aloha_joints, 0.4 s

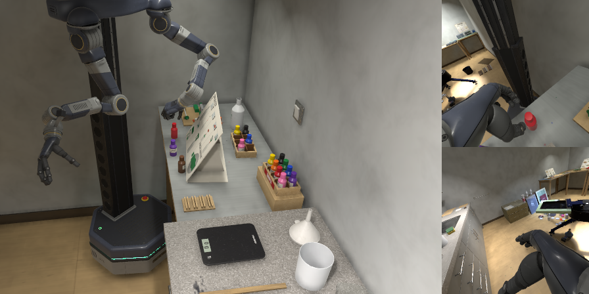R joints -14 18 98 101 29 -60 6, 358 -560 240, 76 7 -64, 9 -100 0, 96, tips 15 -12 123, 21 106 124, 4 106 125, -13 107 122, -28 104 102. L joints 46 53 -115 91 89 -87 -85, 226 147 136, -19 28 -94, 82 57 0, 39, tips 15 -20 124, 24 -74 125, 7 -74 125, -10 -40 66, -21 -39 60. Torso joints 825. Base. Camera 1420 -1107 1067, -48 69 -54, 79 61 6
[0.809, 0.930, -2.012, 1.596, 1.545, -1.525, -1.490, 0.41, 0.015, -0.020, 0.124, 0.024, -0.074, 0.125, 0.007, -0.074, 0.125, -0.010, -0.040, 0.066, -0.021, -0.039, 0.060, -0.241, 0.319, 1.704, 1.763, 0.504, -1.044, 0.099, 1.00, 0.015, -0.012, 0.123, 0.021, 0.106, 0.124, 0.004, 0.106, 0.125, -0.013, 0.107, 0.122, -0.028, 0.104, 0.102, 0.825, 0.000, 0.000, 0.000]

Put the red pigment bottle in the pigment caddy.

[0.821, 0.916, -2.031, 1.578, 1.531, -1.511, -1.509, 0.41, 0.015, -0.021, 0.124, 0.024, -0.074, 0.125, 0.007, -0.074, 0.125, -0.010, -0.040, 0.066, -0.021, -0.039, 0.059, -0.242, 0.319, 1.705, 1.764, 0.504, -1.044, 0.099, 1.00, 0.015, -0.012, 0.123, 0.021, 0.106, 0.124, 0.004, 0.106, 0.125, -0.013, 0.107, 0.122, -0.028, 0.104, 0.102, 0.825, 0.000, 0.000, 0.000]
